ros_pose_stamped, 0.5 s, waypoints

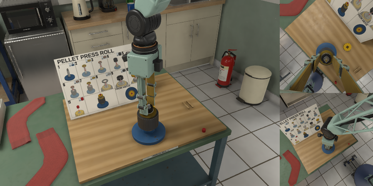R 731 350 175, 0 0 -100, 65 -76 0, 56. Camera 84 617 719, 77 -28 -57, -38 -92 -5
pose: {position: {x: 0.7306, y: 0.3500, z: 0.1745}, orientation: {x: 0.937, y: 0.349, z: -0.001, w: 0.001}}
gripper: {position: 0.0558}

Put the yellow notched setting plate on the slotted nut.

pose: {position: {x: 0.7452, y: 0.3430, z: 0.2289}, orientation: {x: 0.913, y: 0.402, z: 0.032, w: -0.066}}
gripper: {position: 0.0838}
